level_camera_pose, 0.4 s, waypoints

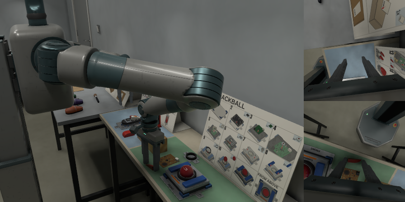R -23 643 927, 0 100 0, -61 0 79, 60. L -178 585 1510, 0 100 0, 89 0 45, 60. Base. Camera 656, -1 36 93, 100 3 0
R494661482500600500439500579060 L455646628500600500589500545060 B500500500

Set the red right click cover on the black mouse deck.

R494661482500600500439500579048
